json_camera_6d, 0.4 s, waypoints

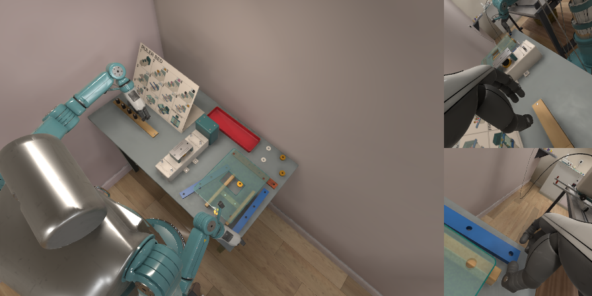R 48 370 1054, 9 25 96, 77 59 -23, 24, tips 16 20 106, 16 74 107, 6 44 74. L -379 -155 1146, -7 44 89, -75 -61 24, 34, tips 15 -22 124, 24 -72 125, 6 -72 125. Base. Camera 1120, 7 -44 -90
{"right": {"position": [0.048, 0.370, 1.054], "rotation": [0.628, -0.766, 0.138, 0.772, 0.593, -0.228], "gripper": 0.024, "thumb": [0.016, 0.020, 0.106], "index": [0.016, 0.074, 0.107], "middle": [0.006, 0.044, 0.074]}, "left": {"position": [-0.379, -0.155, 1.146], "rotation": [-0.656, 0.654, -0.377, -0.751, -0.614, 0.242], "gripper": 0.034, "thumb": [0.015, -0.022, 0.124], "index": [0.024, -0.072, 0.125], "middle": [0.006, -0.072, 0.125]}, "base": [0.000, 0.000, 0.000]}

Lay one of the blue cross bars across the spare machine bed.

{"right": {"position": [0.047, 0.380, 1.075], "rotation": [0.628, -0.765, 0.139, 0.773, 0.593, -0.228], "gripper": 0.024, "thumb": [0.016, 0.019, 0.106], "index": [0.016, 0.074, 0.107], "middle": [0.006, 0.043, 0.075]}, "left": {"position": [-0.379, -0.155, 1.146], "rotation": [-0.656, 0.654, -0.377, -0.751, -0.614, 0.242], "gripper": 0.035, "thumb": [0.015, -0.022, 0.124], "index": [0.024, -0.072, 0.125], "middle": [0.006, -0.072, 0.125]}, "base": [0.000, 0.000, 0.000]}
